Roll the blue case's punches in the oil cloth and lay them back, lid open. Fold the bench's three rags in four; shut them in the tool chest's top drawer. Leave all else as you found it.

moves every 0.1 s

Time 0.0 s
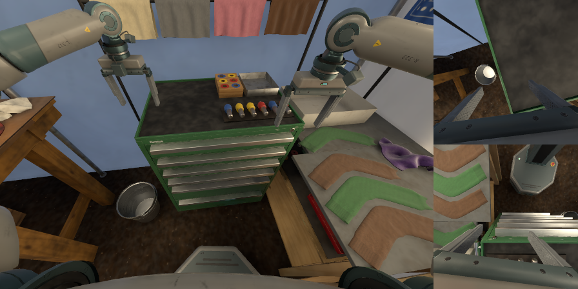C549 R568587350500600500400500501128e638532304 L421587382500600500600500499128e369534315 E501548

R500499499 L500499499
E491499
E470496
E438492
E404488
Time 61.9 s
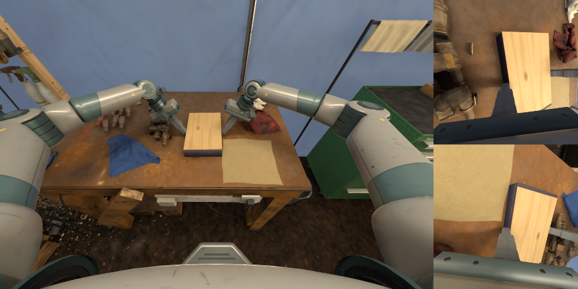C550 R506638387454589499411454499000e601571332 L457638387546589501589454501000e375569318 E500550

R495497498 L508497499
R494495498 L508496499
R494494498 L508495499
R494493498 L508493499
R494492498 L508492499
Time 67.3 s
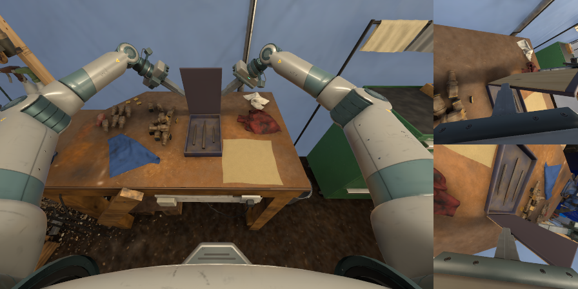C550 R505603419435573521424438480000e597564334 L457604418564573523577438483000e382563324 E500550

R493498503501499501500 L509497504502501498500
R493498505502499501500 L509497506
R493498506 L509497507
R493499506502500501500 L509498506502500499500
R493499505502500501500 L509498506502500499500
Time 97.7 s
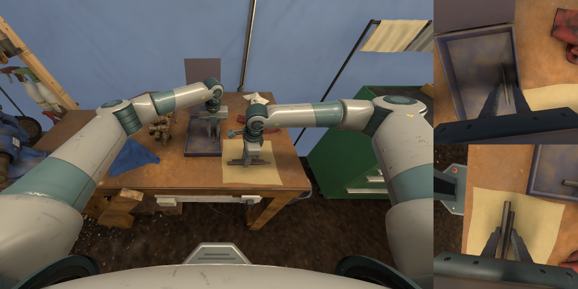C550 R531646345500600500498500600032e612564327 L494645386500600500600500502032e424575337 E500550

hold
hold
R500500499500500500510 L499498498500500500468
hold
hold
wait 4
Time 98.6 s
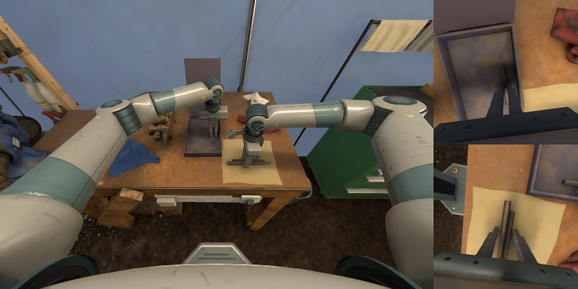C550 R531646345500600500498500600042e612564326 L494645386500600500600500502011e424575337 E500550

R499499499
R498499499
R497499499 L500499499
hold
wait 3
R500495499 L499494499
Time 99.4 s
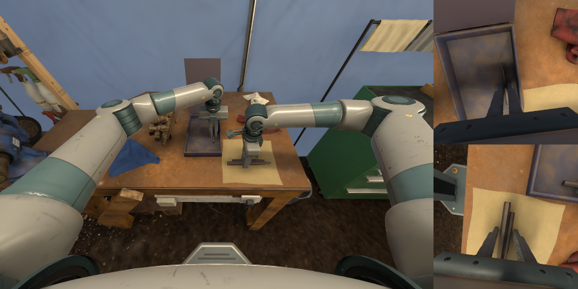C550 R531646345500600500498500600042e612564327 L494645386500600500600500502011e424575337 E500550

R500490499 L499488499500501499500
R500482499 L499480499
R499477499 L499474499
R500473498 L499470499
R501473498500499500500 L500469499500499500500
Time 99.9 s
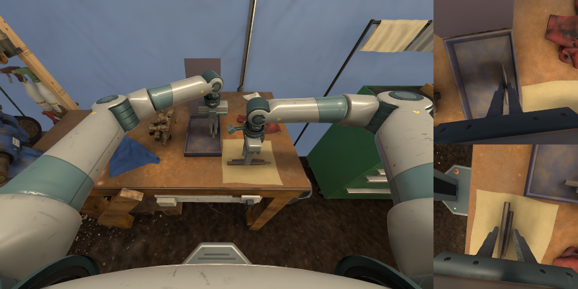C550 R531641345500600500498500600042e612561327 L494638386500600500600500501011e423571338 E500550

R506475497500496500500 L502473496500496500500
R511479496500491499500 L505478493500492500500
R519484495501486498500 L508485489500487500500
R525488494501481497500 L510490485500484500500
R528491492502479496500e520487488 L512494483500481500500
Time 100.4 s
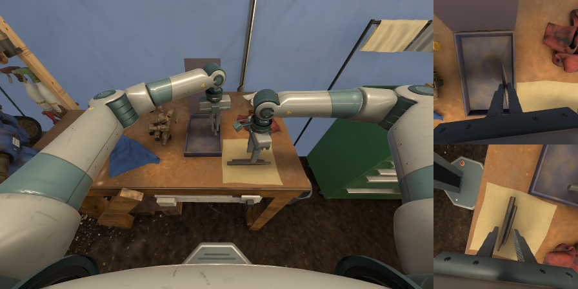C550 R537633344502600501483499599042e617556325 L496630383500600500599500515011e423568339 E500550

R530493492502478496500 L513495483500480500500
R530493492502477496500 L513496483500479500500
R530493493501477496500 L513496483499479500500
R531492493501476496500 L513496482499479500500
R530492493501476496500 L513497482500479500500
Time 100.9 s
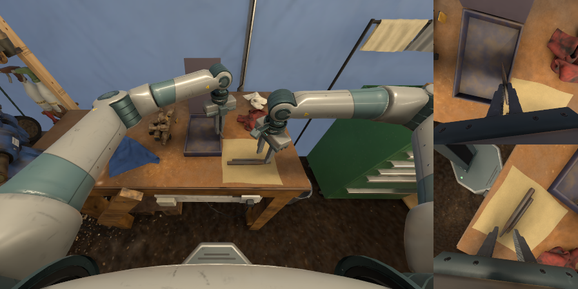C550 R549630342506600505454498589042e625551319 L502629377500600500591500542011e425568339 E500550

R530492492502477496500 L513496482500479500500e508508499
R530493492502477496500 L513496482500479500500
R530493492502477496500 L513496482500479500500
R529493493502477496500 L513497482500479500500
R528493493503478496500 L515499481500478499500
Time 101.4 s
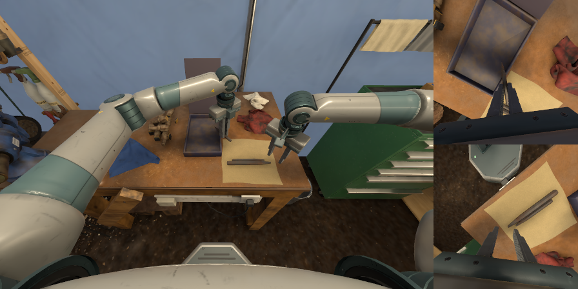C550 R559628340508599509431499572042e634549311 L506628371500600500577500563011e428571339 E500550

R526494492503478497500 L517502479500478499500
R525495491504479497500 L520504478500477500500
R523496491505479497500 L521505477500477500500
R523496491506479497500 L522506476500476500500
R523496491506479497500 L523506476500476500500e518506499
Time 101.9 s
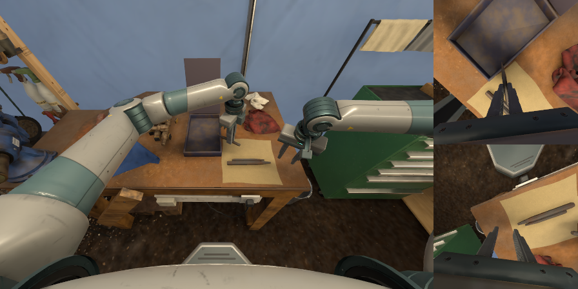C550 R570626337508598518412498547042e643549300 L515630363500600500552500585011e433574339 E500550

R522496491506480497500 L523506475500477500500e519498501
R522496491506480498500 L523506476500477500500e519497501
R522497491506480498500 L523506475500477499500e519501500
R522496491506479498500 L523507475500476499500e521508498
R522496491506479497500 L523506475500476499500e520513496
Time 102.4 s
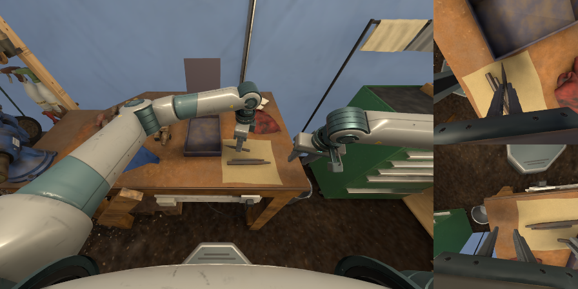C550 R578625334505596527403498524042e653549286 L523633355500600500526500596011e440575339 E500550

R521496491506480497500 L522506476499477500500e523512496
R518497492505483498500 L519505480500480500500
R514497493504486498500 L515504484500484500500
R508498495503491499500 L509503489500489500500
hold
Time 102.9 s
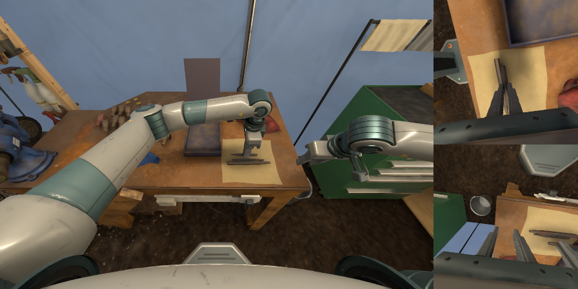C550 R585624332500594534400500501042e659550271 L531635348500600500500500600011e446579338 E500550

hold
hold
hold
hold
L499503499
L499508499
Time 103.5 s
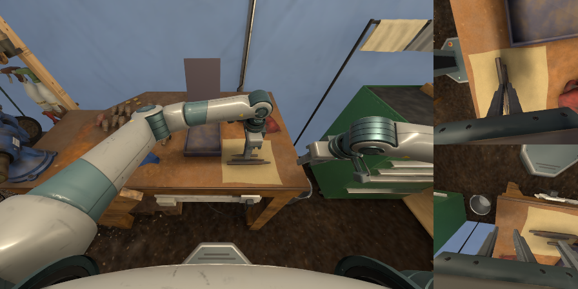C550 R585624332500594534400500500042e660550270 L531636347500600500499500600011e447579338 E500550

L499513500
L499513500501500500500
L499511500
L499507499
L499505499
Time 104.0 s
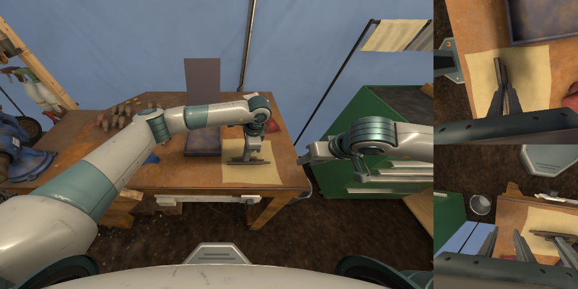C550 R585624332500594534400500500042e660550270 L531640347500600500499500600011e447582337 E500550

L499503499
L499502499
hold
hold
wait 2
L499500499
